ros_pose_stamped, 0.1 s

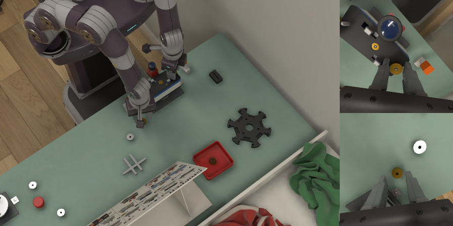R 396 -63 48, -1 0 -100, -38 -92 0, 38. L 341 111 110, 1 -1 -100, -58 82 -1, 29. Base. Camera 1168 -433 1833, -37 23 -90, 58 81 -3
right_pose: {position: {x: 0.3956, y: -0.0626, z: 0.0479}, orientation: {x: 0.981, y: -0.195, z: -0.004, w: 0.000}}
right_gripper: {position: 0.0383}
left_pose: {position: {x: 0.3408, y: 0.1107, z: 0.1096}, orientation: {x: -0.303, y: 0.953, z: -0.005, w: 0.004}}
left_gripper: {position: 0.0294}
base: {forward: 0.0000, left: 0.0000, turn_left: 0.000}

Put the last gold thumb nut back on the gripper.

right_pose: {position: {x: 0.3957, y: -0.0626, z: 0.0479}, orientation: {x: 0.981, y: -0.195, z: -0.004, w: 0.001}}
left_pose: {position: {x: 0.3404, y: 0.1107, z: 0.1093}, orientation: {x: -0.546, y: 0.838, z: -0.007, w: 0.004}}
